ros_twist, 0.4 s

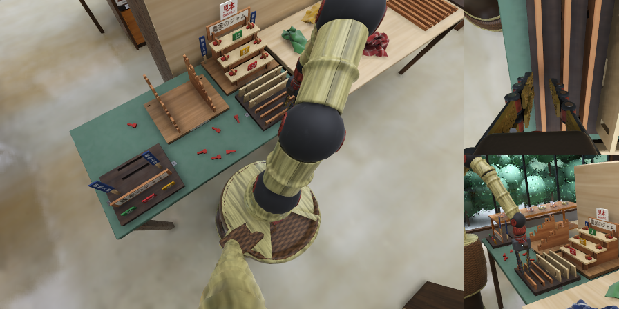R 349 -429 55, 0 0 -100, 100 0 0, 28. Base. Camera 21 154 908, 30 -20 -93, -57 -82 0

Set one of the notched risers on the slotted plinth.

twist: {linear: {x: -0.001, y: 0.005, z: -0.021}, angular: {x: 0.00, y: 0.00, z: 0.00}}
gripper: {position: 0.028}
cmd_vel: {linear: {x: 0.000, y: 0.000}, angular: {z: 0.000}}
